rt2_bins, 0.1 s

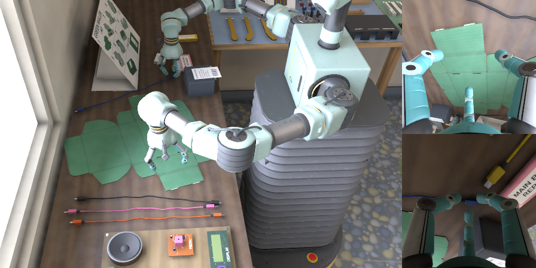R 519 -402 828, 0 0 -100, -99 -10 0, 33, tips 0 -24 146, 21 12 146, -21 12 146. L 541 175 899, -13 -11 -99, 78 60 -17, 99, tips 0 58 147, 50 -29 147, -50 -29 147. Base. Camera 524 1109 1892, -7 -72 -69, -100 6 3

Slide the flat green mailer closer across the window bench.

0 128 128 142 128 128 128 197 128 128 128 128 128 128 128 128 128 128 128 128 128 128 128 76 128 128 128 128 128 128 128 128 128 128 128 128
